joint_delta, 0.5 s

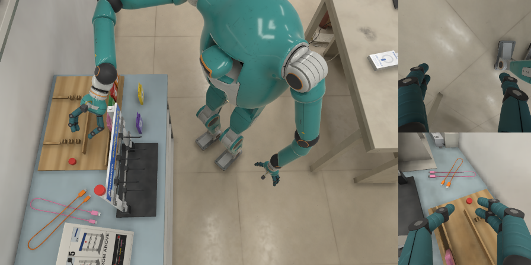R joints 72 59 -67 100 38 -50 134, 640 -174 952, 75 18 -63, 40 -89 22, 40, tips 0 -28 146, 12 31 146, -12 28 147. L joints 4 30 -70 40 -153 11 -42, 30 364 351, 0 0 -100, 2 -100 0, 126, tips 0 75 145, 12 -74 147, -12 -74 147. Torso joints 481. Base. Camera 627 401 1916, -28 -28 -92, -74 67 3

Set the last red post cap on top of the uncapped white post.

R511351455166553679379499t500499501i500500500m500500500 L499500503501497500501500 B500500500
